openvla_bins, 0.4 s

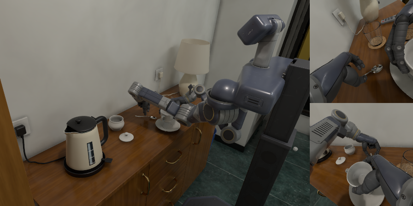R 74 66 1260, -44 85 -29, -85 -29 43, 77, tips 15 1 125, 21 93 125, 4 93 126, -12 90 122, -28 91 109. L -55 54 1358, 6 87 48, -18 49 -86, 24, tips 15 -27 125, 24 -66 125, 6 -66 125, -10 -40 66, -21 -39 60. Camera 1529, 8 -88 -47

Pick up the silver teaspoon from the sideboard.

128 128 128 128 128 128 164 128 128 128 128 128 128 128 128 128 128 128 128 128 128 128 128 136 132 128 129 128 52 129 125 127 128 129 128 128 130 128 128 128 128 128 128 128
